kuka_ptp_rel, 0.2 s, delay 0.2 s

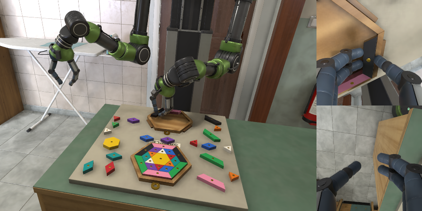R joints 32 1 122 -27 -91 -144, 395 -478 979, 0 0 -100, -23 97 0, 27, tips 0 -23 145, 12 22 147, -12 22 147. L joints -32 3 98 51 -96 99, 364 -88 877, -9 -16 -98, -50 -84 19, 17, tips 0 16 146, 12 -18 146, -12 -18 146. Torso joints 684. Base. Camera 1164 6 1307, -89 -11 -45, -15 99 5

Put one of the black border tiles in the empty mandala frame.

L: PTP_REL {A1 -0.62, A2 0.00, A3 0.05, A4 -0.08, A5 0.43, A6 0.43}
L: GRIP(27.0)
L: SET_thumb({thumb_x 0.0, thumb_y 3.5, thumb_z -0.1})
L: SET_index({index_x 0.0, index_y -1.5, index_z -0.1})
L: SET_middle({middle_x 0.0, middle_y -0.3, middle_z -0.1})
